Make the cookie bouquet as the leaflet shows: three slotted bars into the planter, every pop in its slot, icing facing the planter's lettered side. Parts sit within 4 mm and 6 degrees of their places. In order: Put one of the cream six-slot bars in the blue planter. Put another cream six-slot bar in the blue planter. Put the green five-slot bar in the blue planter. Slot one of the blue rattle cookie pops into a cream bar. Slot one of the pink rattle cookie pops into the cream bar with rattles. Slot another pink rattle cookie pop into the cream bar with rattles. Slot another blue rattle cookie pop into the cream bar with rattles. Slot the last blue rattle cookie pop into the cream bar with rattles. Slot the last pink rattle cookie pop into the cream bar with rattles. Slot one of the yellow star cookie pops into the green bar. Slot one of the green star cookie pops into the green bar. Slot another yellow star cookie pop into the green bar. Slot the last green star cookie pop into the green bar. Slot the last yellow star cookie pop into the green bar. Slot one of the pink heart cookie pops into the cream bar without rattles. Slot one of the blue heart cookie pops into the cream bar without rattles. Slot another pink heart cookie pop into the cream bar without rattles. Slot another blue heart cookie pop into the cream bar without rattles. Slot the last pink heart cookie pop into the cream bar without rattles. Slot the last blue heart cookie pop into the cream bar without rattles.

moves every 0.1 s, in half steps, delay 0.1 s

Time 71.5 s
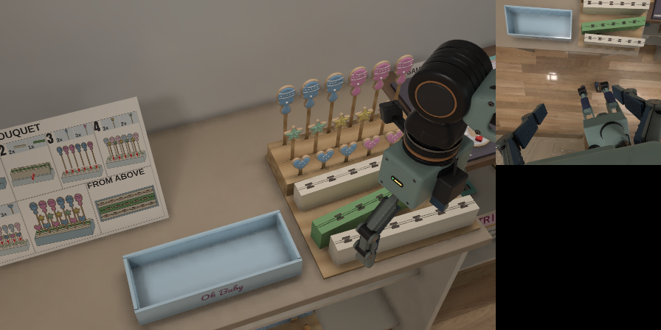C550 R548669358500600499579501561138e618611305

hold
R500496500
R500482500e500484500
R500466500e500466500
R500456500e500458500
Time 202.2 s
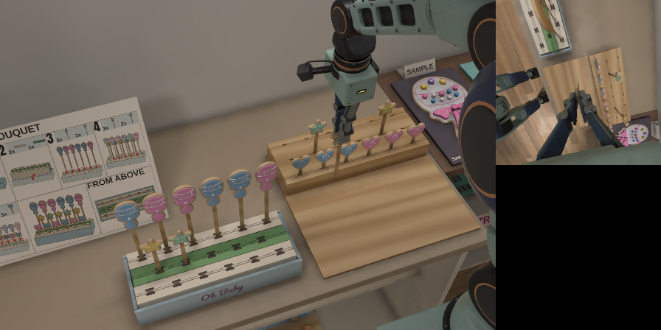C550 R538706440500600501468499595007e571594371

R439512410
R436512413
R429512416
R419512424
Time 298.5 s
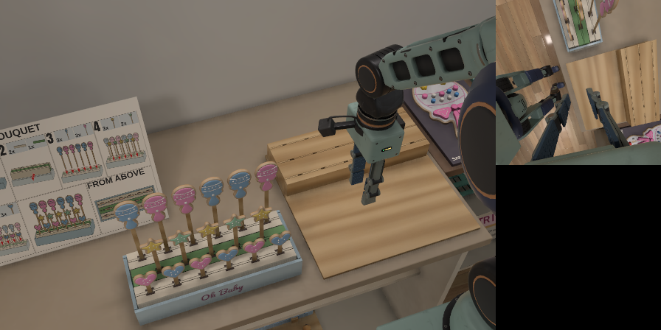C550 R547712414500600500469500595040e582588353

done
